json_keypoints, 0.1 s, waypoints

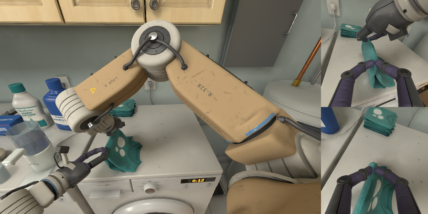R 537 -225 124, 57 -39 -72, -44 -89 12, 2, tips 0 -11 144, 0 7 144. L 459 -136 122, 43 -86 -29, -83 -50 27, 0, tips 0 9 144, 0 -7 144. Base. Head -45 31. Camera 89 -64 499, 60 -60 -52, -70 -71 0
{"right": {"points": [467.9, -178.4, 210.8, 541.5, -215.0, 122.7, 531.8, -234.3, 125.4], "thumb": [0.0, -11.1, 144.4], "index": [0.0, 7.2, 143.6]}, "left": {"points": [408.3, -33.4, 156.3, 451.1, -141.3, 124.4, 467.6, -131.3, 119.1], "thumb": [0.0, 9.4, 144.1], "index": [0.0, -6.7, 143.8]}, "base": [0.0, 0.0, 0.000], "head": [-0.780, 0.549]}

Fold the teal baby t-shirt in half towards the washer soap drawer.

{"right": {"points": [480.2, -164.9, 197.6, 554.5, -202.4, 110.6, 545.8, -220.2, 113.1], "thumb": [0.0, 4.6, 136.5], "index": [0.0, -13.3, 132.4]}, "left": {"points": [418.4, -22.6, 143.6, 461.7, -130.8, 113.3, 477.9, -120.7, 107.3], "thumb": [0.0, -4.8, 136.7], "index": [0.0, 13.8, 132.4]}, "base": [-0.3, -0.6, 0.000], "head": [-0.776, 0.550]}
